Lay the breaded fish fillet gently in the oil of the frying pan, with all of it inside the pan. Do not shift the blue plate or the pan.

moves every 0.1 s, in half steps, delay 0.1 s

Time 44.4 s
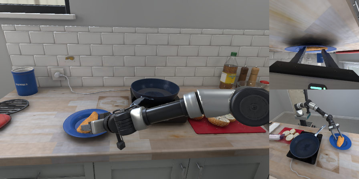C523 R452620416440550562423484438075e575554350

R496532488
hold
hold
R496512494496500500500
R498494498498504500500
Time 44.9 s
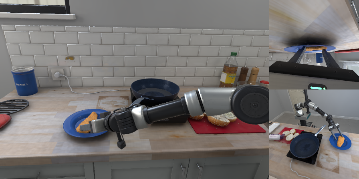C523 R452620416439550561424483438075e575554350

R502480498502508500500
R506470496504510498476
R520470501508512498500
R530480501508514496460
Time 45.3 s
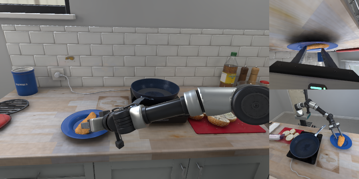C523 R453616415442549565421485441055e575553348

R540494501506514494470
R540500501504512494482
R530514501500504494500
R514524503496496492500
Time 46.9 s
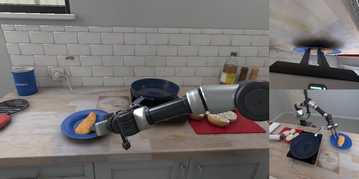C523 R458621416445552565422494438028e576550348

R492526488496494498500
R493526486492494500508
R493524486488494502500
R493524486486492505508e511500520
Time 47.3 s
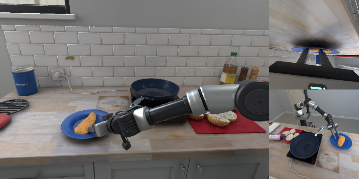C523 R457621415443552563424495436042e576550348

R493520486484492509500
R491520484482490511509
R489518482482490509500
R493520484486490505509
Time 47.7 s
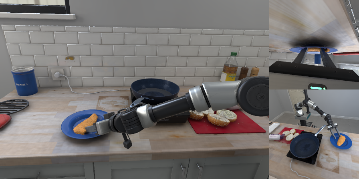C523 R457620414438553558427487433057e578548351

R491522484490492504500
hold
hold
hold
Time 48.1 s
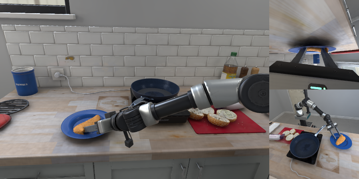C523 R456620413435552555429484431065e580547352

R490530492496504494500
R488534492500510488504
R484536491498514490500
R486536491494514496508
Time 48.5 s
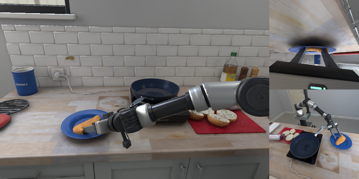C523 R455620413440554559426488434067e578549351

R486534489490510502500
R488534492490508504509
R486532487488506504500
R486532489488506504510
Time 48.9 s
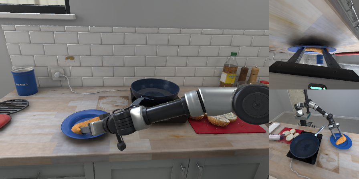C523 R454620413444553563421487440079e574553348

R484532487
R486534487490502502511
hold
hold
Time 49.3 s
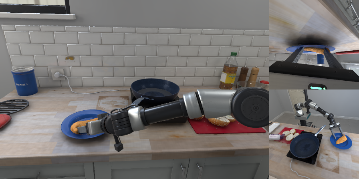C523 R453620412444553563420485442090e573555348

hold
hold
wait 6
R490538490492498498500
R488542490494496496510
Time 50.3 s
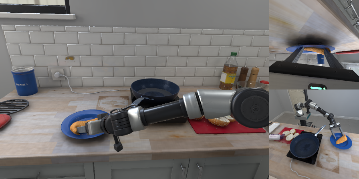C523 R452620412444553563420485442092e573555347

R486542487
R488544490492496498510
R484542489
R486542489490498500512
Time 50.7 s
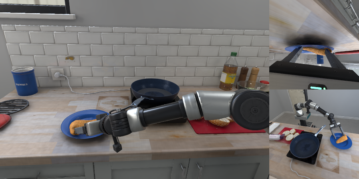C523 R451619411444553563420486441102e573556347

R484542489
R486544489492498498511
R484542489492498498500
R486544491492498498510
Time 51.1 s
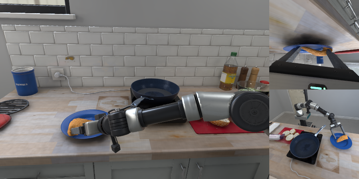C523 R450619410443553563420485442116e572557347

R484542489
R488544492492498498505
hold
hold
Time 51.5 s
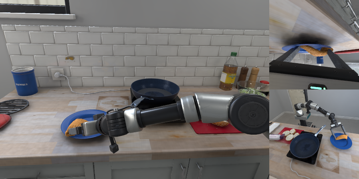C523 R449619409444553563420484442126e571558346

hold
R496536498490498504490
R504528502488498510490
R510520506488498512490
R516514509490500510490
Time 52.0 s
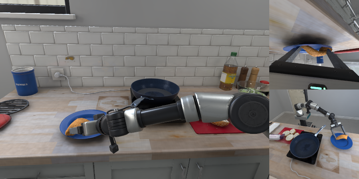C523 R449618409442552562421481442116e573556346

R518506511492502508500
R518498511496502506500
R514486499506500500504
R517478487518500493500
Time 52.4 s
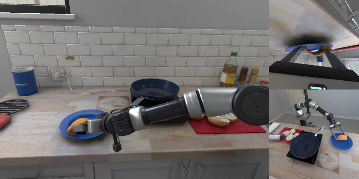C523 R450618410439551561422476442105e574552347

R517474471526496491500
R521476461526492491494
R528482459524488493496
R530492455520488493500
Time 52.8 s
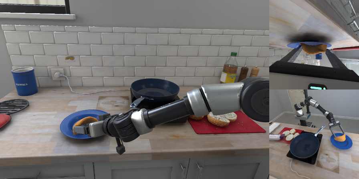C523 R454614407439545565423487437105e575545342

R530506457518488493500
R525510461516490495500
R517510475510494496500
hold
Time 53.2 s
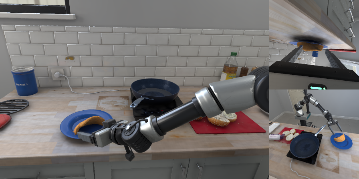C523 R459614399436540566428498431105e577538338

hold
hold
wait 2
R499504518496504496463
R499506534492508494460
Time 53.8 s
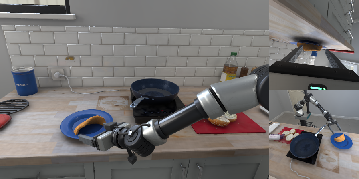C523 R460614398436539566428500430105e577538337

R496508548490510492460
R496508548490510490460
R494514546490508490461
R490518544490506492477
